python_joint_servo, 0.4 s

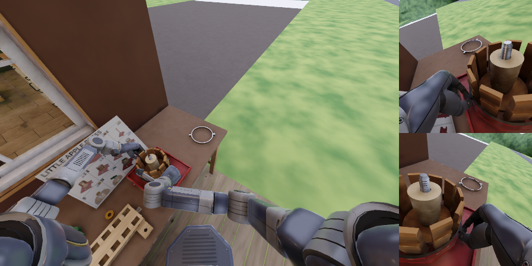R joints -32 31 -53 70 -17 -91 122, 394 158 127, 19 28 -94, 83 -56 0, 0, tips 15 38 124, 16 59 126, 7 44 66, -10 41 58, -21 40 53. L joints 64 56 -87 55 103 -61 -52, 508 323 127, -19 -28 -94, -82 57 0, 0, tips 15 -39 124, 16 -59 125, 7 -44 69, -10 -40 61, -21 -39 55. Torso joints 723. Base. Camera 111 1 801, 65 -2 -76, -2 -100 0
right.servo_j([-0.563, 0.543, -0.927, 1.220, -0.299, -1.581, 2.122])
right.gripper.move(0.000)
right.move_thumb(0.015, 0.038, 0.124)
right.move_index(0.016, 0.059, 0.126)
right.move_middle(0.007, 0.044, 0.066)
right.move_ring(-0.010, 0.041, 0.058)
right.move_little(-0.021, 0.040, 0.053)
left.servo_j([1.124, 0.979, -1.521, 0.956, 1.799, -1.063, -0.899])
left.gripper.move(0.000)
left.move_thumb(0.015, -0.039, 0.124)
left.move_index(0.016, -0.059, 0.125)
left.move_middle(0.007, -0.044, 0.069)
left.move_ring(-0.010, -0.040, 0.061)
left.move_little(-0.021, -0.039, 0.055)
torso.move(0.723)
base.move(0.000, 0.000, 0.000)

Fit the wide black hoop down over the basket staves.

right.servo_j([-0.547, 0.539, -0.923, 1.238, -0.293, -1.577, 2.106])
right.move_thumb(0.019, 0.070, 0.108)
right.move_index(0.023, 0.025, 0.108)
right.move_middle(0.007, 0.044, 0.064)
right.move_ring(-0.010, 0.041, 0.057)
right.move_little(-0.021, 0.041, 0.051)
left.servo_j([1.123, 0.998, -1.541, 0.966, 1.810, -1.055, -0.877])
left.move_thumb(0.019, -0.068, 0.109)
left.move_index(0.022, -0.030, 0.110)
left.move_middle(0.007, -0.044, 0.065)
left.move_ring(-0.010, -0.040, 0.058)
left.move_little(-0.021, -0.040, 0.052)
